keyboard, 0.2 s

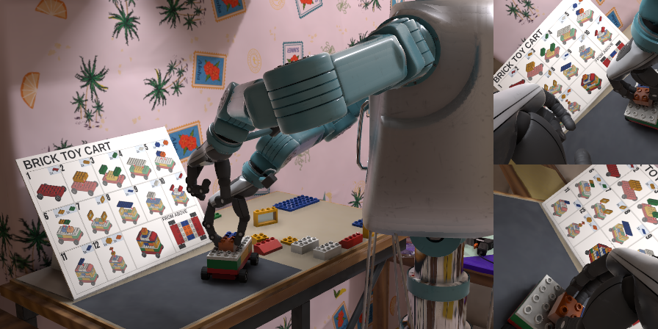R -52 496 1417, -1 100 -3, -97 0 24, 25, tips 15 26 124, 23 66 125, 6 67 125. L -78 380 1282, 0 100 0, 73 0 -69, 17, tips 17 -24 106, 17 -69 108, 6 -44 74. Base. Camera 585, -1 23 97, 100 2 0

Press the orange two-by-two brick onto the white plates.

R> x15
